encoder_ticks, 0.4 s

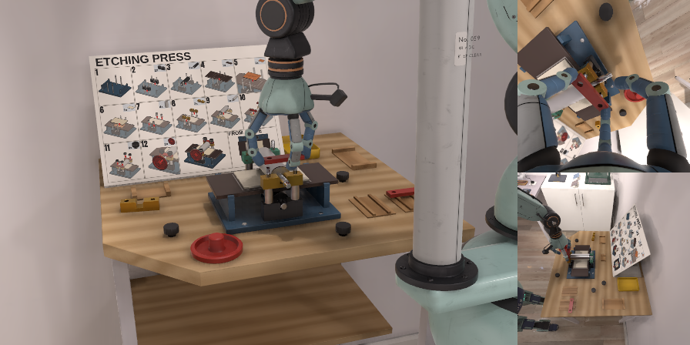R joints -35 19 119 -5 38 -79, 336 239 135, 0 0 -100, -47 88 0, 66, tips 0 -50 146, 22 13 143, -39 27 146. Torso joints 308. Base. Camera -558 561 482, 89 -27 -36, -30 -95 -2
1648,2260,3401,1987,2483,1155,66,0,-50,146,22,13,143,-39,27,146,308,0,0,2048

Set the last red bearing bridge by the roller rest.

1738,2190,3478,1998,2473,1056,51,0,-36,144,22,13,143,-25,8,142,308,0,0,2048
